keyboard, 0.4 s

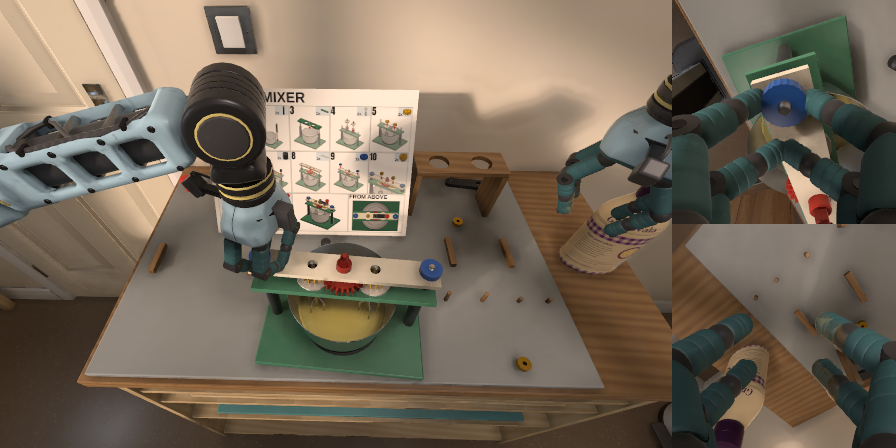R 336 304 280, 0 100 0, -76 0 65, 40, tips 18 -28 131, 19 28 131, -19 28 131, -19 -28 131. L -93 371 247, 0 100 0, 39 0 92, 20, tips 19 18 130, 19 -18 131, -19 -4 125, -19 4 125. Base. Head 0 50. Camera 1428, 0 77 64, 100 0 0

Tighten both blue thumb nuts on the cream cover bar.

L> x15
